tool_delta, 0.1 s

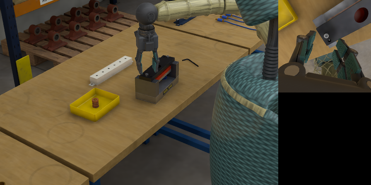R 11 883 1685, 0 100 0, 98 0 22, 51. Base. Camera 1051, -1 51 86, 100 3 0

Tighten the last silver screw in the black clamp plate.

R491502462500500500526 B500500500
